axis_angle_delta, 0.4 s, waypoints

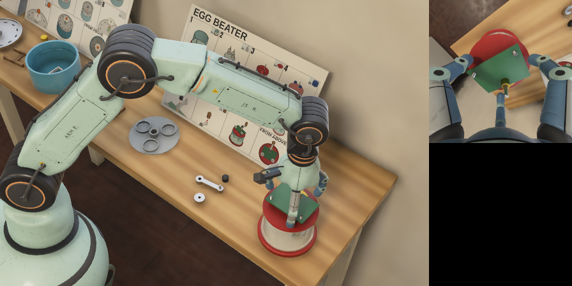R 312 -434 130, -2 1 -100, 87 49 -1, 105, tips 0 -61 147, 53 30 147, -52 30 147. Base. Camera -356 -758 1170, 50 41 -76, 63 -78 0

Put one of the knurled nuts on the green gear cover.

position: -0.3 1.3 5.2; rotation: -0.04 -0.03 -1.00 2.1; gripper: 7.1; thumb: 0.0 1.3 0.0; index: -1.8 -1.0 0.0; middle: 1.8 -1.0 0.0
base: 0.0 0.0 0.0
